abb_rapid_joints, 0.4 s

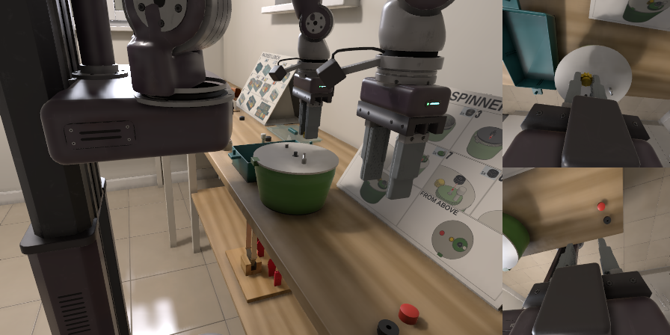R joints 30 3 35 121 0 21 -27, 293 -322 191, 0 0 -100, -4 -100 0, 45. L joints -33 21 30 105 -1 23 32, 353 2 156, 1 0 -100, -4 -100 0, 21. Torso joints 828. Base. Camera 9 -627 364, 29 87 -39, 95 -31 2
T_ROB_R: MoveAbsJ [29.7,3.2,34.6,120.6,0.0,21.2,-27.2], vmax, fine, tool0;
T_ROB_R: g_MoveTo 45.2;
T_ROB_L: MoveAbsJ [-32.8,21.0,29.7,105.2,-1.5,23.5,31.7], vmax, fine, tool0;
T_ROB_L: g_MoveTo 21.5;
Set_torso [828.0];
Set_base [0.0,0.0,0.0];

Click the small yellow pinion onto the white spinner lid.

T_ROB_R: MoveAbsJ [29.7,2.3,36.8,119.3,0.1,21.2,-27.4], vmax, fine, tool0;
T_ROB_L: MoveAbsJ [-39.5,19.1,28.7,110.5,-0.3,21.2,37.0], vmax, fine, tool0;
T_ROB_L: g_MoveTo 0.3;
Set_torso [830.5];
Set_base [0.2,-0.1,0.0];
